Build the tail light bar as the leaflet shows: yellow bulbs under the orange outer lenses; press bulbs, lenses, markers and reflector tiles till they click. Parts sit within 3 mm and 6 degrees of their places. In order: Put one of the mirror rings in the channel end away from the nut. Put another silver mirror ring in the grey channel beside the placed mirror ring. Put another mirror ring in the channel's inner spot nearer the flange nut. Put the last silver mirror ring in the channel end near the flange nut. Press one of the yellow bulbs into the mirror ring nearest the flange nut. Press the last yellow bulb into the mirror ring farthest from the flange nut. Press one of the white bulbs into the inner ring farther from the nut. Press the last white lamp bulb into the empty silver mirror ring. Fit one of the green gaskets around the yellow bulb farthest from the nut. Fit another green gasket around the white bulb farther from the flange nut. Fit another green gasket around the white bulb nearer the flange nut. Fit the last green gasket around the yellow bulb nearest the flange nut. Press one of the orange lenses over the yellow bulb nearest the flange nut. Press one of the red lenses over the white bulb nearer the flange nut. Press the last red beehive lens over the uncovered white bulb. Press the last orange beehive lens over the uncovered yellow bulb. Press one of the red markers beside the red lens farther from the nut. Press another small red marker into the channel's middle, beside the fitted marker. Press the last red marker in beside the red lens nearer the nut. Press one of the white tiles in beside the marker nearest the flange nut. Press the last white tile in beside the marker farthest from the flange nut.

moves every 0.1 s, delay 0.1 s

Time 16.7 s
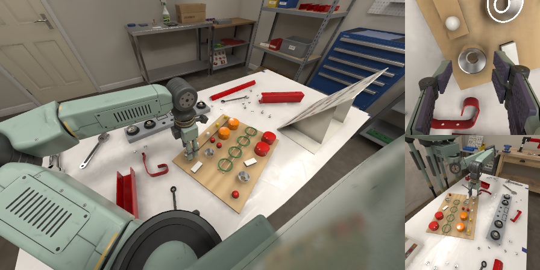C548 R485609332500600499553499415055e411546279 E471548

R500507500
hold
hold
hold
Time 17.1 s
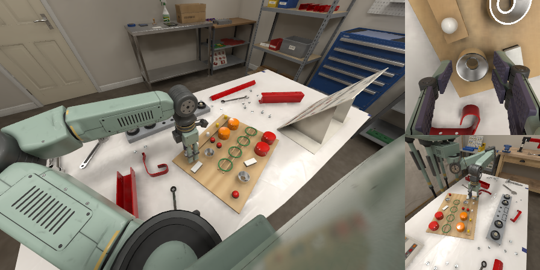C548 R485613332500600500553499415055e411548279 E471548

R500500500500500501460
R500500500500500501460
R500500500500500500460
R500500500500500500460
R500500500500500500460
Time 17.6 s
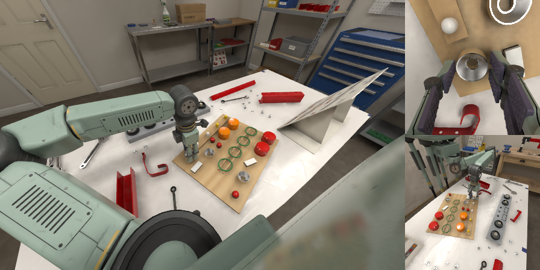C548 R485613332500600500553500415042e411548280 E471548

R500500500500500500490
R500500500500500500490
R500500500500500500490
R500494500
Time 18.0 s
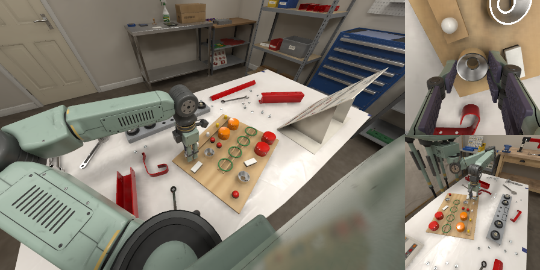C548 R485613332500600500553500415041e411547280 E471548

R499483501
R497471503
R493461506
R484463513
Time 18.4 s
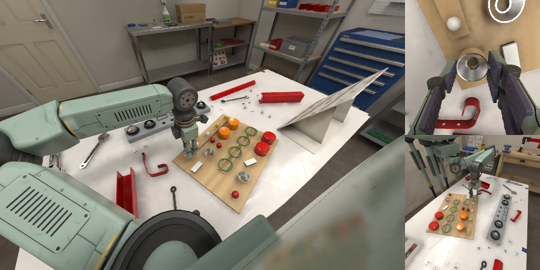C548 R484606332500600500553500415041e412545278 E471548

R472477523500500500500
R463488531
R461497533
R460500534
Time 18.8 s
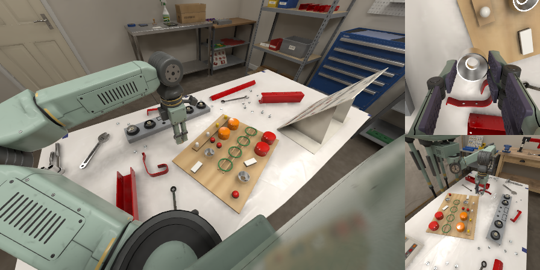C548 R473595341500600500553500415041e412543276 E471548

R459501534
R460501534
R460501534
R459501534
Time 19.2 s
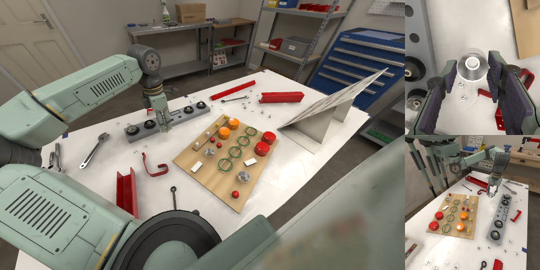C548 R456594356500600500553499415041e411547279 E471548

R459501534
R463504531
R467508528
R476513521
